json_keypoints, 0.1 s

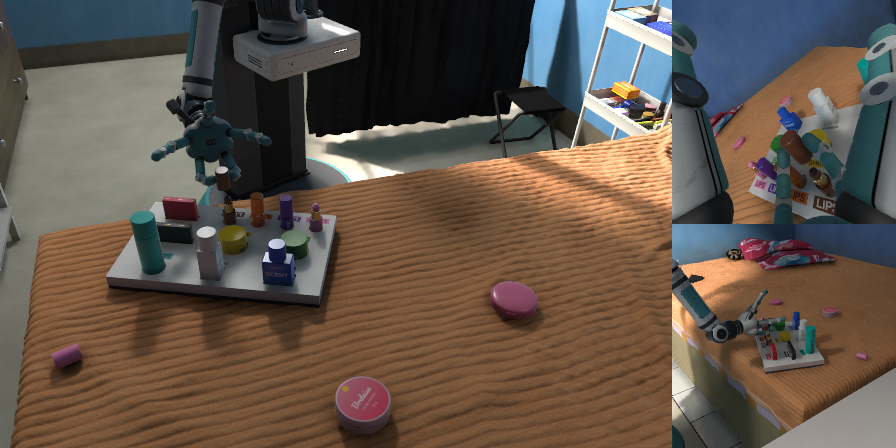R 574 -495 814, 96 -29 -4, -3 3 -100, 106, tips 0 -119 127, 112 -36 129, 19 25 147, -19 25 146, -95 -31 141. Base. Camera 1487 -935 1398, -63 50 -59, 62 78 1
{"arm": {"points": [459.1, -460.4, 818.3, 576.1, -496.5, 876.3, 571.8, -493.2, 750.7], "thumb": [0.0, -119.1, 126.7], "index": [112.2, -36.2, 129.0], "middle": [19.1, 25.5, 147.1], "ring": [-19.2, 25.2, 146.1], "little": [-95.4, -30.7, 141.5]}, "base": [0.0, 0.0, 0.000]}

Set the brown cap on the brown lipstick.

{"arm": {"points": [454.2, -457.0, 801.2, 570.4, -490.1, 860.4, 569.2, -487.8, 738.4], "thumb": [0.0, -119.9, 126.1], "index": [112.1, -36.2, 129.1], "middle": [15.5, 24.6, 146.4], "ring": [-15.4, 24.5, 145.6], "little": [-96.1, -31.0, 140.9]}, "base": [0.2, -0.1, 0.000]}
